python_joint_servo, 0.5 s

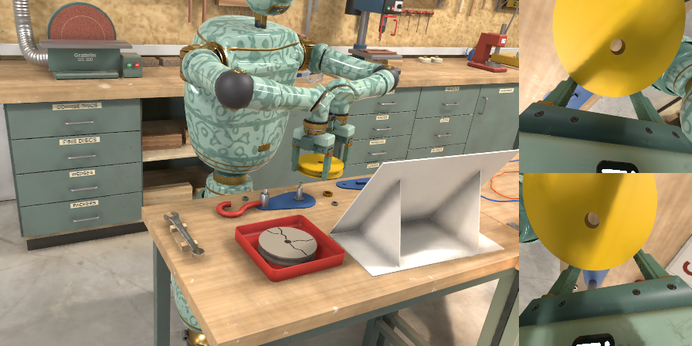R joints 103 30 -102 117 115 -96 19, 416 -93 95, 2 -1 -100, 99 12 2, 90. L joints 93 19 -92 112 117 -108 44, 401 32 96, 0 1 -100, -99 -11 0, 89. Torso joints 274. Base. Camera 1139 -1142 622, -60 69 -40, 73 68 8
right.servo_j([1.790, 0.520, -1.783, 2.038, 2.000, -1.667, 0.337])
right.gripper.move(0.090)
left.servo_j([1.631, 0.338, -1.606, 1.952, 2.050, -1.891, 0.766])
left.gripper.move(0.089)
torso.move(0.274)
base.move(0.000, 0.000, 0.000)

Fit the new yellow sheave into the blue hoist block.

right.servo_j([1.791, 0.543, -1.782, 2.097, 2.005, -1.661, 0.333])
right.gripper.move(0.088)
left.servo_j([1.633, 0.309, -1.604, 1.991, 2.045, -1.879, 0.880])
left.gripper.move(0.088)
